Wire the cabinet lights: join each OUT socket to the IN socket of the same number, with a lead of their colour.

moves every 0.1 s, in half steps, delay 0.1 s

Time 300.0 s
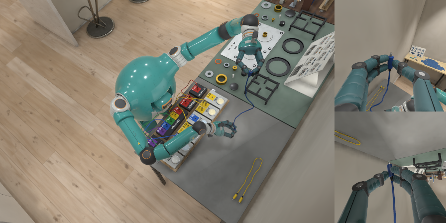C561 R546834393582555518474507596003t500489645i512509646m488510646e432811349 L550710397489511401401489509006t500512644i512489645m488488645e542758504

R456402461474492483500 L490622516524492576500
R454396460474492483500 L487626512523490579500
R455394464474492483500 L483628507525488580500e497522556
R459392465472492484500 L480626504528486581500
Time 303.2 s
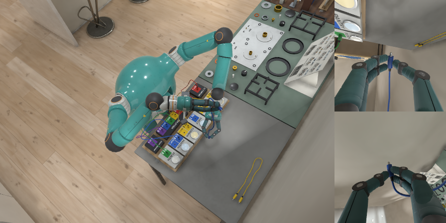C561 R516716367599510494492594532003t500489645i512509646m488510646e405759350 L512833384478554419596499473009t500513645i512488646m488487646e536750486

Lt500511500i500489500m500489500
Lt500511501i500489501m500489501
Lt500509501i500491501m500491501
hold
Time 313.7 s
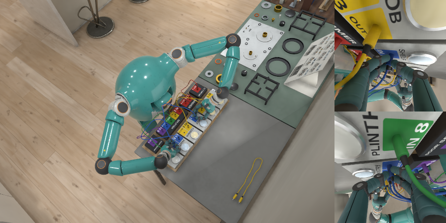C561 R462858383523569569413483546002t500490644i512509646m488510646e373814339 L495858427433569473554520418002t500509644i512492646m488488647e552785508

hold
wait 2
Rt500513494i500490496m500489495 Lt500488494i500510495m500512495
Rt500503498i500499498m500498498 Lt500498498i500500498m500503498
Rt500491500i500510500m500508500 Lt500509501i500490500m500493500
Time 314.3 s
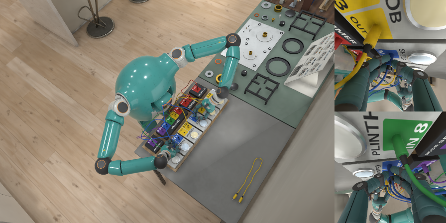C561 R462857383523569568413484546002t500490645i512509646m488510647e373814339 L495858427433569473554520418003t500510644i512492646m488489647e552785508

Rt500487501i500513501m500511500 Lt500513501i500486501m500490500
Rt500487501i500513501m500511500 Lt500513501i500486501m500489500
Rt500493501i500507501m500507500 Lt500507500i500493500m500494500
Rt500498500m500502500 Lt500502500
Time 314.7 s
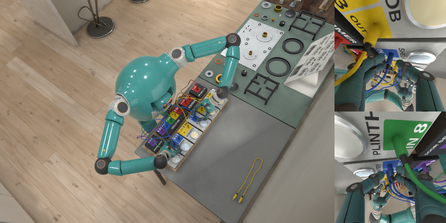C561 R462857383523569568413484546027t500477645i512521647m488521646e373813339 L495858427433569473554520418027t500523645i512479646m488479647e552785508

hold
L500502500
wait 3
R498488494 L505488503
R495464483 L517462507
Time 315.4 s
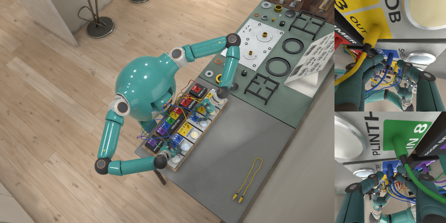C561 R461857383523569568413484546028t500477645i512522647m488522646e373813339 L495858427433569473554520418029t500524645i512478646m488478647e552785508

R491434471 L529434512
R490410461 L540410513
R497398459e503452497 L544398505
R514394460e523456495 L544392492
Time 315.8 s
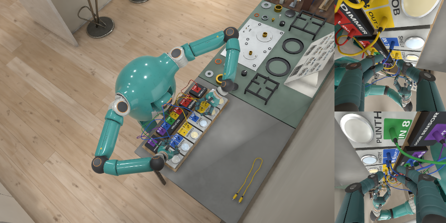C561 R460841375523569568413484546028t500477645i512522647m488522646e371807339 L503842430433569473554520418029t500523645i512478646m488478647e550780516

R523406466 L537406484
R522426476500500500500 L528426483
R515456487 L517456488
R507480496 L507480496
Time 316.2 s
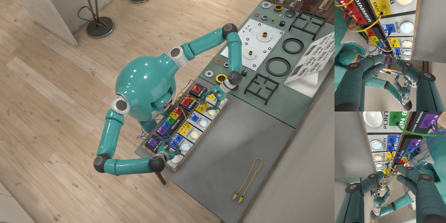C561 R464822369523569568413484546028t500477645i512522647m488522646e377800338 L510823427433569473554520418029t500523645i512478646m488478647e548775518

R502496499
L500500500498500501500
hold
L500502500
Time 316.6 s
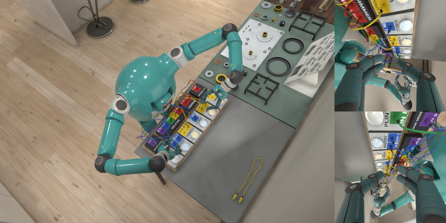C561 R464821369523569568413484546028t500477645i512522647m488522646e378799337 L510822426433569473554520418029t500523645i512478646m488478647e548774517

hold
hold
hold
B500500506
B501500517
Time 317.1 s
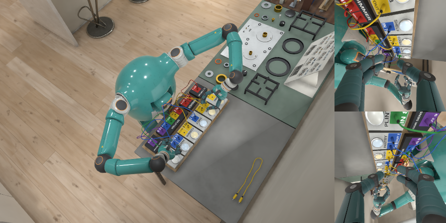C561 R464821369523569568413484546028t500477645i512522647m488522646e378800337 L510822426433569472554520418029t500523645i512478646m488478647e548775517

B501500530
B502500541
B503499551
B503499560
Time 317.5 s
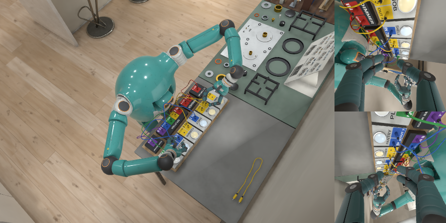C561 R473821372517569570409484539028t500477645i512522647m488522646e390800334 L514822434436569467561520423029t500523645i512478646m488478647e544775528

B503499567
B504500572
B504500575
B504500576
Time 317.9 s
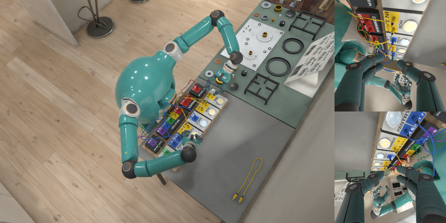C561 R492821383503569572403484520028t500477645i512522647m488522646e418800329 L520822452443569455575520437029t500523645i512478646m488478647e531775550

B503499574
B503499572
B503499566
B503500559
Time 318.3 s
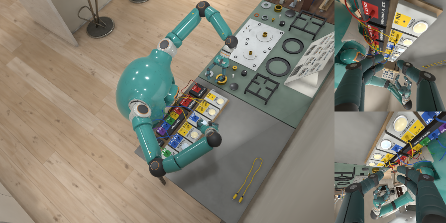C561 R511821401487569571401484497028t500477645i512522647m488522646e452800331 L523822474455569443587520455029t500523645i512478646m488478647e510775571

B503500550
B502500541
B502499530
B501499517
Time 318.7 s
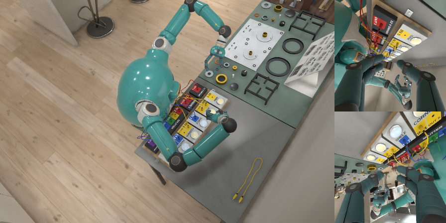C561 R522821416475569568403484482028t500477645i512522647m488522646e474800337 L522822489465569437593520470029t500523645i512478646m488478647e494775584

hold
hold
hold
hold
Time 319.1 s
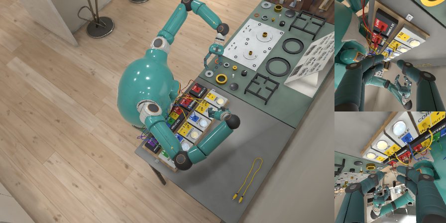C561 R523821418474569567404484479028t500477645i512522647m488522646e478800339 L521822492467569436594520472029t500523645i512478646m488478647e491775585

hold
R503502482496502501500 Lt500506500i500493500m500493500
R506506460490506503500 Lt500511500i500489500m500489500
R511510429485510505500
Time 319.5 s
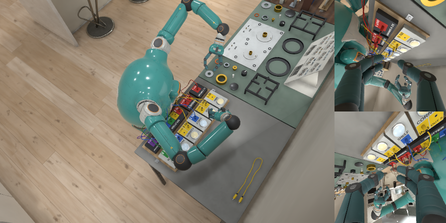C561 R524821415474571566403483480028t500477645i512522647m488522646e478799338 L521822492467569436594520472035t500527645i512475646m488474647e491775585

R517514400478514505500
R519514383475518506500e468476485
R520516378472520505500e475474489
R519516376472520505500e481480492
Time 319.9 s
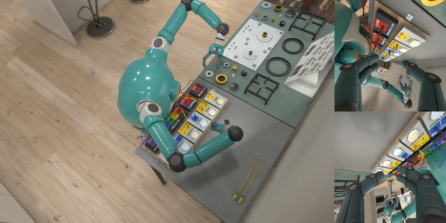C561 R528825393478580556403477495028t500477645i512522647m488522646e472796335 L521822492467569436594520472050t500534645i512467646m488467647e491774585

R519520376472520505500e486488494
R521516376471522503500e489488497
R521516376471522503500
R521518374473522500500
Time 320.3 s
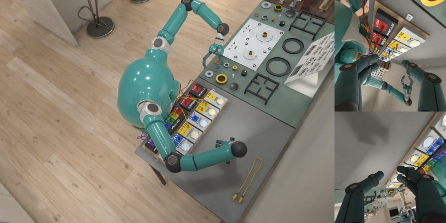C561 R533829365484589542404475516028t500477645i512522647m488522646e469793334 L521822492467569436594519472050t500534645i512467646m488467647e491775585

R521522376473522500500
R520518378473524500500
R521522380474524498500
R520540385473526496500
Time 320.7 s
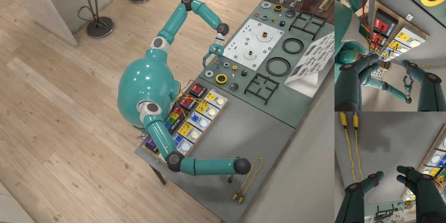C561 R537833337490596527409480537028t500477645i512522647m488522646e470792335 L521822492467569436594520472050t500534645i512467646m488467647e491774585

R521562395471526495500e508510504
R519586414473526494500
R514598433475524493500
R509588455479518492500
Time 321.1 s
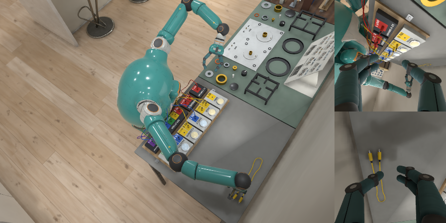C561 R541848316496599509418492557028t500477645i512522647m488522646e473795336 L521822492467569436594520473050t500534645i512467646m488467647e491775585

R505566471486514494500
R504536486492508496500
hold
hold
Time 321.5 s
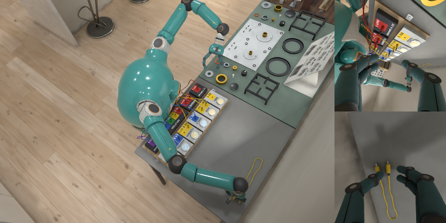C561 R542860310500600501424500564028t500477645i512522647m488522646e471800335 L521822492467569436594520472050t500534645i512467646m488467647e491775585

R500500500
hold
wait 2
R506520498498500501500t500501500i500498499m500499500
R510540497t500507498i500494498m500495499
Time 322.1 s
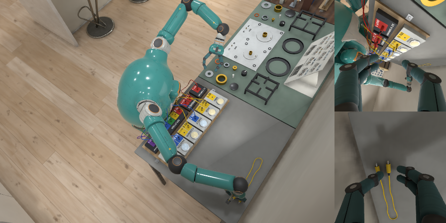C561 R542861310500600500423500564028t500477645i512522647m488522646e471801334 L521822492467569436594520472050t500534645i512467646m488467647e491775585

R508544498t500501500i500498500m500499500
R504534499t500507498i500494499m500495499
R502526499t500500501i500500501m500499501
R500520500t500504499i500497499m500496499
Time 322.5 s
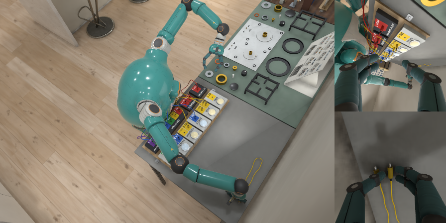C561 R544870310500600500423500564018t500482644i512517646m488518646e474805336 L521822492467569436594520472050t500534645i512467646m488467647e491775585

R500514500t500497501i500501500m500501500
Rt500498501
Ri500502501m500502501
hold
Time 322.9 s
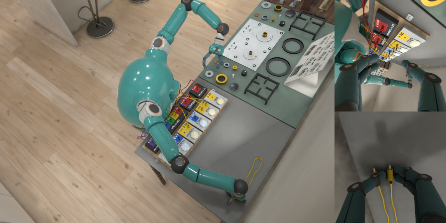C561 R544871310500600500424500564018t500482644i512517646m488517645e474806336 L521822492467569436594520472050t500534645i512467646m488467647e491775585

Rt500497502m500502502
Ri500502502
Rt500498501i500502501
Rt500504501i500496501m500496501
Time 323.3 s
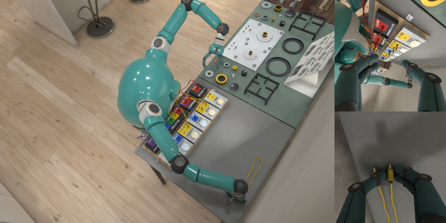C561 R544871310500600500424500564019t500482645i512518647m488517646e474806336 L521822492467569436594520472050t500534645i512467646m488467647e491775585

Rt500505500i500495500
Rt500506500i500494500m500495500
Rt500506500i500494500m500494500
Rt500506500i500494500m500494500
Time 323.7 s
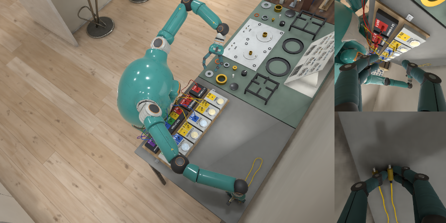C561 R544871310500600500423500564011t500486646i512513647m488515647e474806336 L521822492467569436594520472050t500534645i512467646m488467647e491775585

Rt500502499i500498499m500499499
Rt500505497i500496498m500496498
Rt500508496i500493497m500494497
Rt500509496i500492497m500493497
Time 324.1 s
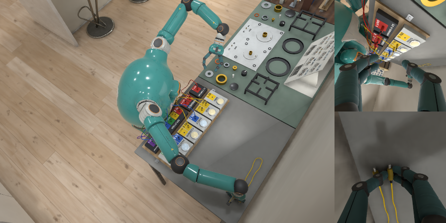C561 R544871310500600500424500564009t500487646i512513647m488513647e474806336 L521822492467569436594520472050t500534645i512467646m488467647e491775585

hold
hold
Rm500494498
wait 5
R500484500t500510496i500491497m500492498 Lt500505500i500494500m500495500
R501458502502504499500t500516493i500487495m500488496 Lt500510500i500490500m500490500
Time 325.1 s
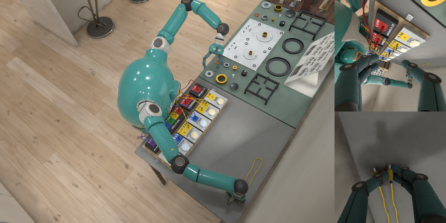C561 R544871310500600500424500564008t500488645i512512647m488513646e474806336 L521822492467569436594520472051t500535645i512467646m488467647e491775585

R501422508508522493500t500517492i500486494m500487495e483460493
R497400516515542487500
R496384520520552485500
R497378522525556486500
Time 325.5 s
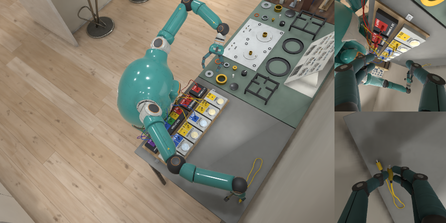C561 R544852312507600506439499579006t500488645i512512647m488512647e470798334 L521822492467569436594520472069t500544645i512458646m488458647e491774585

R500374525527558487500
R498376528529558491500
R497378530531556492500
R498378534534556494500e490460501
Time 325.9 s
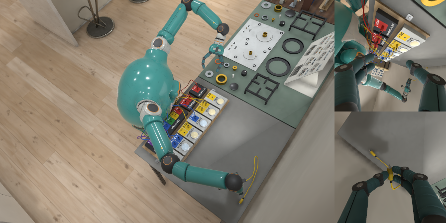C561 R544825318522595521477484596006t500488645i512512647m488512647e464790332 L521822492467569436594520472070t500544645i512457646m488457647e491775585

R499378538535554497500e495464506
R500380540537554499500e499468509
R500384540540552500500e503470510
R498380540540550502500e502468512
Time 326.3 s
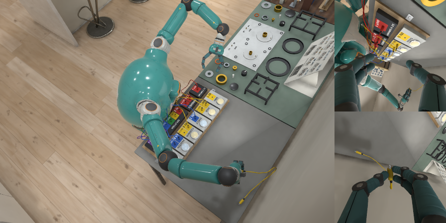C561 R544794328537586536520455587006t500488645i512512647m488512647e462780334 L521822492467569436594520472070t500544645i512457646m488457647e491774585

R499382542543548503500
R499380544544548505500
R501388548547546508500
R500386552549544508500
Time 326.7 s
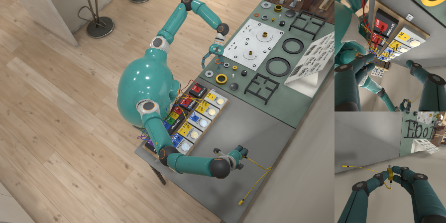C561 R544770337547575546546435560006t500488645i512512647m488512647e464775336 L521822492467569436594520472070t500544645i512457646m488457647e491774585

R500392561551542509500
R500398567552542511500
R500408573552536513500e492480507
R501422575550532513500e492484502
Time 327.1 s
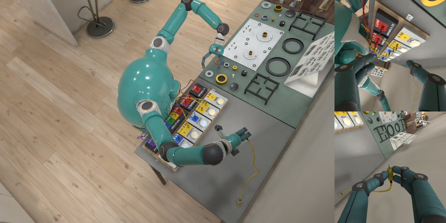C561 R543746351557560556564425515006t500488645i512512647m488512647e466769339 L521822492467569436594520472070t500544645i512457646m488457647e491774585

R500430578549528514500
R499432584548526512500 L501498496499498498500
R501442588549524514500 L502506480499490496500
R502446592550522513500 L506514460498480494500
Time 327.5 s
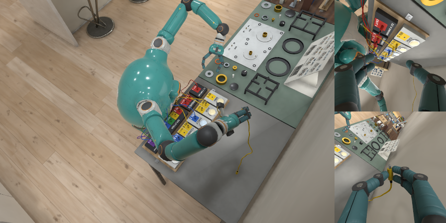C561 R543730369564545562571434475006t500488645i512512647m488512647e465766340 L521822491468569435595519474070t500544645i512457646m488457647e491774585

R502448592550518513500 L512522433495468491500
R502450592549516516500e497494503 L514526412493456485500
R501454582545514515500e502490506 L514526412491456486500
R499460570540510513500e506492506 L512522419489460487500
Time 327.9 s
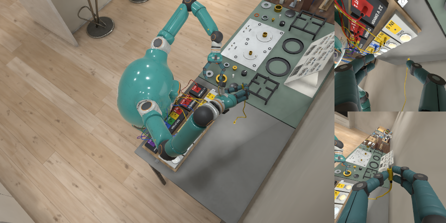C561 R543717391569528567572461443006t500488645i512512647m488512647e465765341 L525827473495567426600509502070t500544645i512457646m488457647e494772582

R502466558535508510500 L512520427490464488500
R501476544526506509500 L510514444491474492500e519432435
R499482530518504505500 L497510457492486496500e509418424
R500484527514502504500 L495510466495488497500e497392398
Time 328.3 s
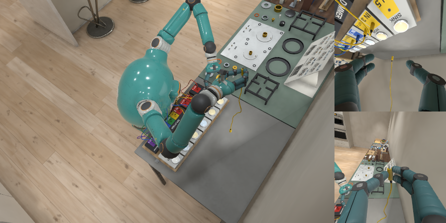C561 R543712401570519569571477434006t500488645i512512647m488512647e466764342 L527830461513563423598504520070t500544645i512457646m488457647e498763572

R500484525514502504500 L504506473494486495500e488392384
R502486525514502504500 L514504477496482493500e486416391
R502488525514502504500 L511508475496484495500
R503486529516502505500 L508510472496484495500
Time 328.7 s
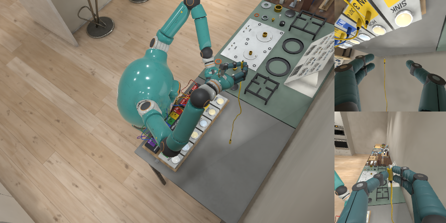C561 R543708407571514569571488430006t500488645i512512647m488512647e468763344 L528832454524559423595502531070t500544645i512457646m488457647e497741545

R500478534519502507500 L507510464494482494500e504480406
R498480534519502507500 L506512460494482494500e509492417
R498488521 L505508475e506498452
R501496508504500501500 L502502493497496499500e501500483
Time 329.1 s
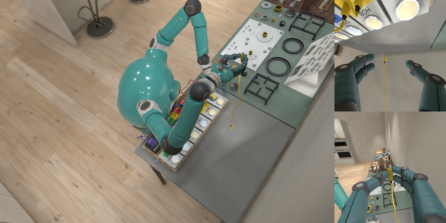C561 R543704414571509570570499429006t500488645i512512647m488512647e469761345 L529834447534555424591500541070t500544645i512457646m488457647e498738531

hold
L498500501500500500500
hold
hold
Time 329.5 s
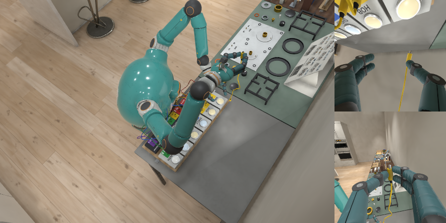C561 R543704414571508570570500429006t500488645i512512647m488512647e470761345 L530834447535554424591500542070t500544645i512457646m488457647e498738528

hold
hold
hold
hold
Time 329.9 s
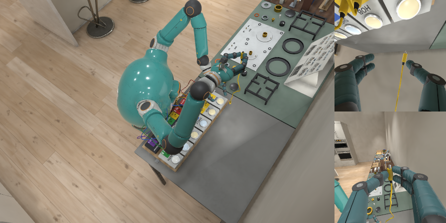C561 R543704414571508570570500429006t500488645i512512647m488512647e470761345 L530834447535554424591500542070t500544645i512457646m488457647e498738528

hold
hold
hold
hold
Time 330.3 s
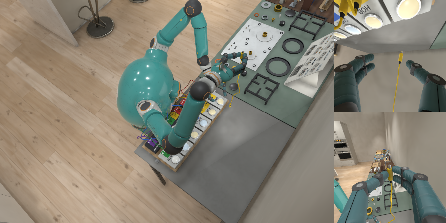C561 R543704414571508570570500429006t500488645i512512647m488512647e470761345 L530834447535554424591500542070t500544645i512457646m488457647e498738528

L523502493515500495500t500495500i500505500m500504500e491490478
Rm500487494 L545506484529498493500t500488500i500512500m500512500e482482449
L552506477534498494500t500488500i500512500m500512500e477480434
L546506481532498494500t500488500i500512500m500512500e477486434
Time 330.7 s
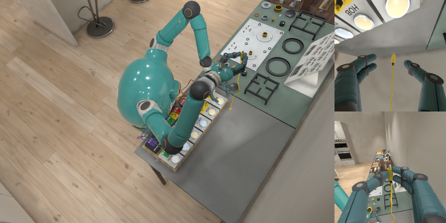C561 R543704414571508570570500429006t500488645i512512647m488512646e469761345 L536835445538563432590491542055t500537645i512464646m488464647e496736523

L529502491522498495500t500497500i500502500m500502500e484492457
Lt500492498i500506499m500507499e493496483
Lt500498500i500501500m500502500
L500502500t500493499i500506499m500506499
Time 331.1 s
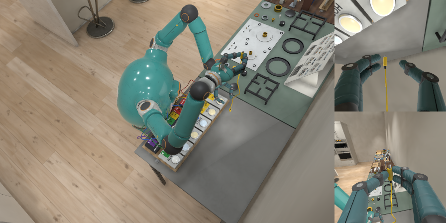C561 R543704414571508570570500429006t500488645i512512647m488512646e469761345 L541836443540570441590483541038t500527645i512472646m488472646e493734514

Lt500500501i500501501m500501500
Lt500496499i500504499m500504499
Lt500502501i500499501m500499501
hold
